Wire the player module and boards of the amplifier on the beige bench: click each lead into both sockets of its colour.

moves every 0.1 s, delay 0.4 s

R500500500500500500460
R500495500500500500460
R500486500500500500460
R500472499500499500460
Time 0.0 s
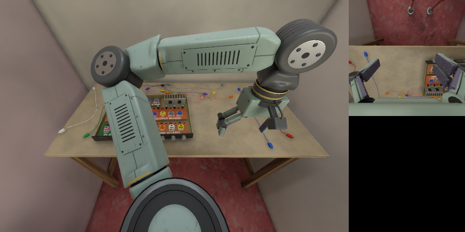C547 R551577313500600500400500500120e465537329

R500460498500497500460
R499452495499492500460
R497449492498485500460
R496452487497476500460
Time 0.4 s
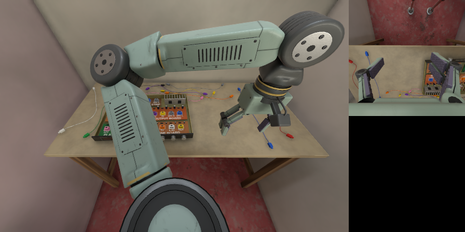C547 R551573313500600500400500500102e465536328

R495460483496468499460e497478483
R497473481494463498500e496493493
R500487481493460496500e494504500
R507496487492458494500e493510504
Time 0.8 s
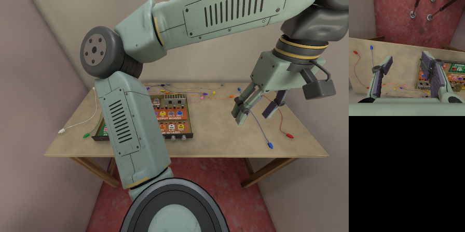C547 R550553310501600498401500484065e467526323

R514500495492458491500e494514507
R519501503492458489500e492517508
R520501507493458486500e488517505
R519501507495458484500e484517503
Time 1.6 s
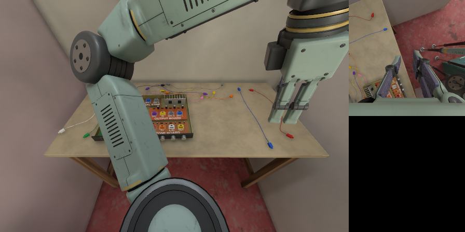C547 R557543304530595493475501403030e461527322

R515502503507470484500e506495501
R511502502506477488500e514497507
R507501501504485491500e516501510
R504500500503492495500e512502509
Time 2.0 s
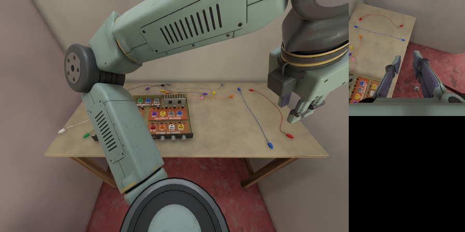C547 R565544306553582520534501406030e455532321

R501500500e506501504
Re501500501
hold
hold
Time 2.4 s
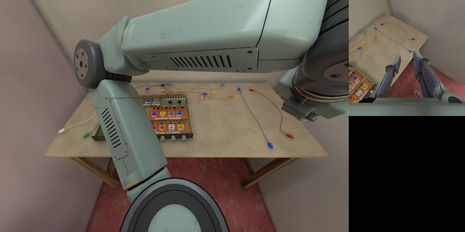C547 R569545307557571542560500420030e460531323

B500499501
B500496504
B500492509
B500488514
B500485519
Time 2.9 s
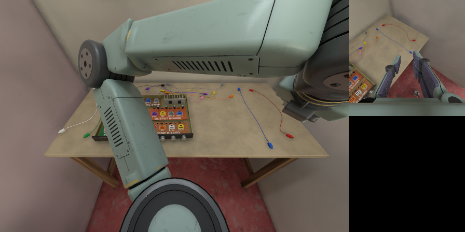C547 R569545307556570543561500421030e461531324

B500481524
B500478528
B499474532
B500471535
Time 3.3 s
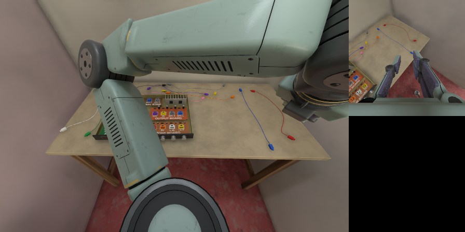C547 R569545307556570543561500421030e461531324

R501500500 B500468538
B500465542
B500462546
B501461548
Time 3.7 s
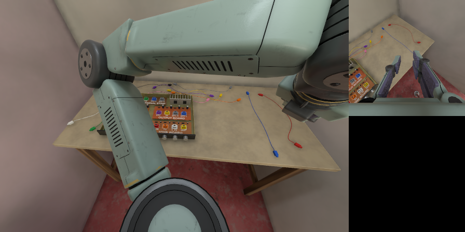C547 R569545307556570543561500420030e461531324

B501459551
B501458552
B501456553
B501454555
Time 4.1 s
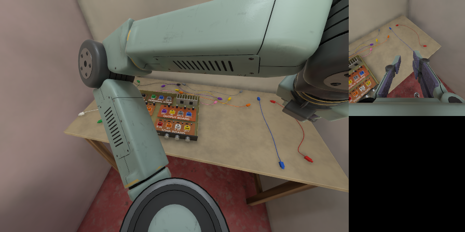C547 R569545307556570543561500420030e461531324

B501454556
B501455555
B501455555
B500455555
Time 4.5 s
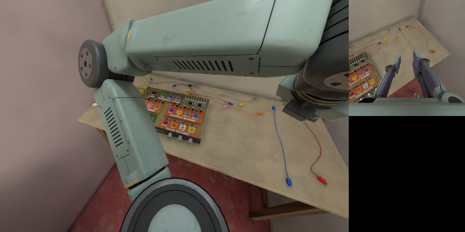C547 R570545307556570543561500420030e461531324

B500456555
B501457553
B501458551
B501459549
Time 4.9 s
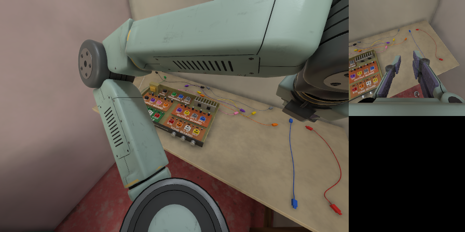C547 R569545307556570543561500420030e461531324

B500461547
B500465543
B500467541
B500470537
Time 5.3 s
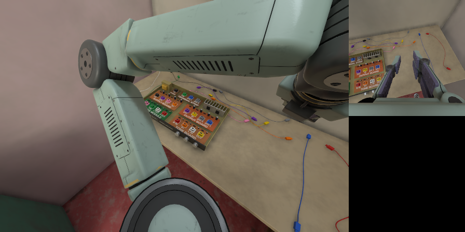C547 R569545307556570543561500420030e461531324

B500472533
B500475530
B500479526
B500483522
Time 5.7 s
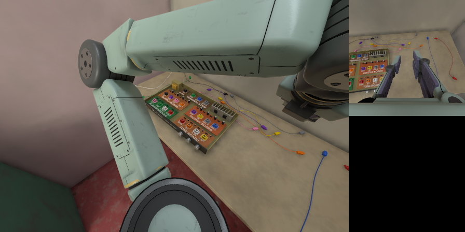C547 R569545307556570543561500420030e461531324

B500486517
B500490512
B500494507
hold
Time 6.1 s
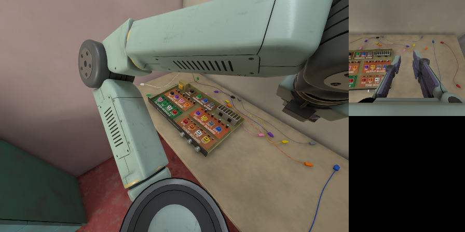C547 R569545307556570543561500420030e461531324

hold
R500501501
R502507505498503503500
R504516512496507506500
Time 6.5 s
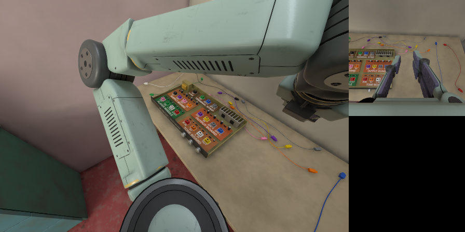C547 R569545307556570543561500421030e461531324

R509529524493512512500
R513541535490518518500
R519551547489525524500e533533527
R523557556490530529500e549529528
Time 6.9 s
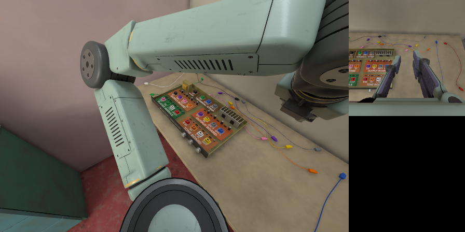C547 R570547308556573540558500419030e461532325

R526560561493533532500e563520524
R527559561498535531500e571509516
R527552559502535529500e571493505
R526540557506534526500e570491498
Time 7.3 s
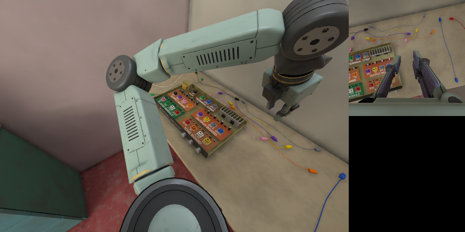C547 R576565325540591514532501405030e469544333

R525525557509534522500e569495494
R525514557511535519500
R524505557513535516500
R523500556514536513500
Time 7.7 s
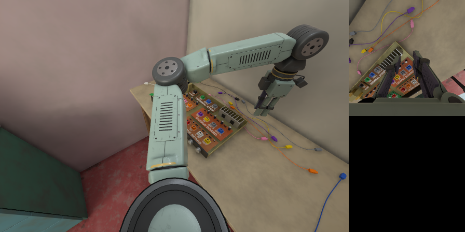C547 R587588350499600500481500402030e497548340

R522499556513536510500
R521500556513536507500
R519507552511533504500
R517516546509530502500
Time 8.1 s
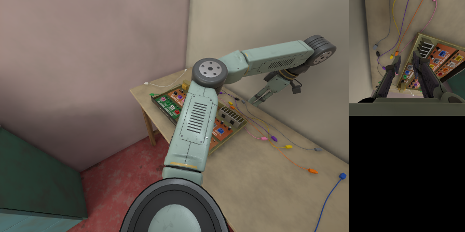C547 R598595373477595520436501424030e523547337

R513527537506523500500
R508534527504517499500
R505538516503510499500
R503536507502505499500
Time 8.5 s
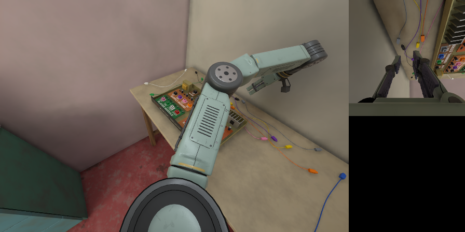C547 R606597396484588544407501464030e532549334

R502529502
R501519501
R500509500
R500503500
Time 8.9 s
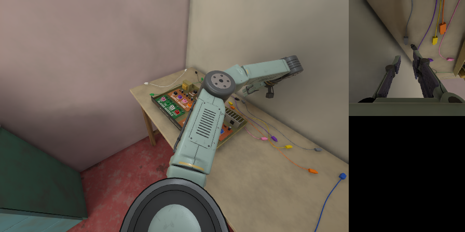C547 R609612405493586550401502484030e531556336

hold
hold
R500502499
R501505499
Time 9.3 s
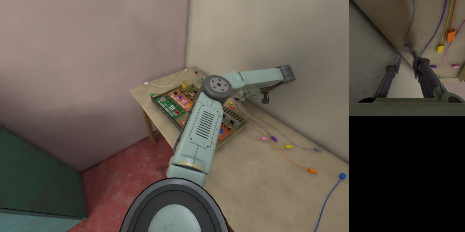C547 R609619406494586551401502485030e530561337

R502509499500500501500
R502511499499500502500
R501512499
R501512500500500501500
R501511500
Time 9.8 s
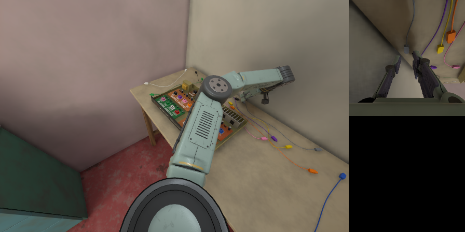C547 R609620406494586551401502485030e530561337

R501507500
R500508500500500500470
hold
hold
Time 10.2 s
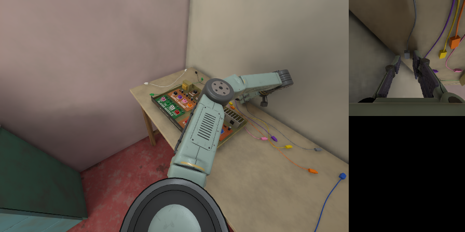C547 R610625405493586550401500485030e533564337

hold
hold
R503507500
hold
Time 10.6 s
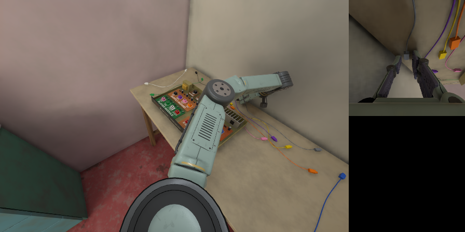C547 R609625406491586551401499485024e533564337

hold
hold
hold
R502498500
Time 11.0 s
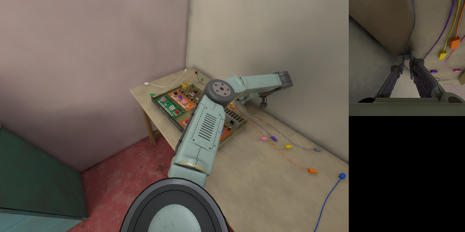C547 R609625406491586551401499485012e533564337

R502487500
R499469500500499499500
R496455499499496499500
R493449498498492499500
